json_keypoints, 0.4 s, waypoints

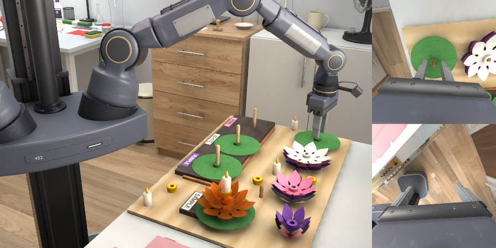R 395 -392 283, 0 0 -100, 0 -100 0, 110. L 330 699 50, 0 0 -100, 38 -92 0, 34. Base. Camera 1106 -193 585, -79 44 -42, 49 87 0
{"right": {"points": [395.1, -391.5, 403.4, 394.9, -326.6, 283.4, 394.8, -456.6, 283.4]}, "left": {"points": [329.9, 699.4, 169.5, 339.8, 673.8, 49.6, 319.3, 723.7, 49.4]}, "base": [0.0, 0.0, 0.000]}

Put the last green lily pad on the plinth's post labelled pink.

{"right": {"points": [394.9, -391.6, 403.4, 394.8, -326.5, 283.5, 394.8, -456.5, 283.4]}, "left": {"points": [328.8, 699.1, 152.3, 338.8, 674.1, 32.3, 318.9, 724.2, 32.3]}}
